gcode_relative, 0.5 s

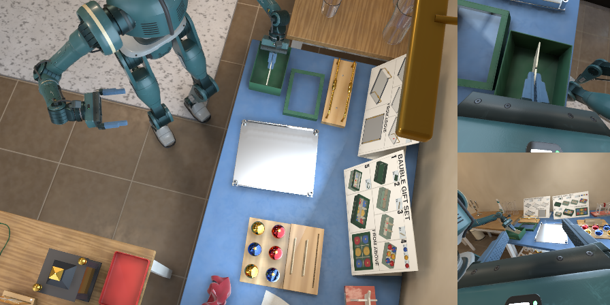R 310 -301 407, 48 88 -7, 88 -48 6, 110. L 355 333 78, 38 -43 -82, -78 -63 -2, 2. Base. Camera 1033 -385 1802, -26 19 -95, 60 80 0

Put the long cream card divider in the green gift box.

T2 G91 G1 X0.0 Y0.2 Z4.4 A0.0 B0.0 C0.0 S0.0
